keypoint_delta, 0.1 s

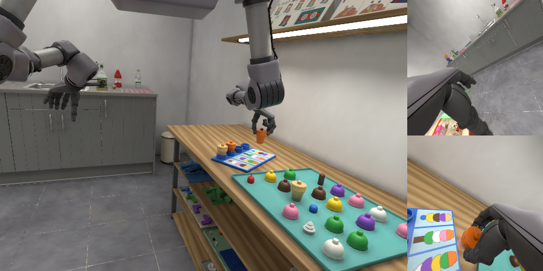R 293 269 1111, 0 100 0, 99 0 17, 45, tips 15 15 125, 23 74 125, 5 74 126, -12 41 60, -27 38 54. L -499 203 912, -23 97 5, 75 21 -63, 96, tips 15 12 123, 26 -105 124, 5 -106 125, -16 -106 122, -40 -102 103. Base. Camera 1211, 2 27 96, 100 -8 0

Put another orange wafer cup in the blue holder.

R467497557516500499485500502t501505499i500497499m500497499r500500500l500500500 L500500500500500501500500501 B500500500
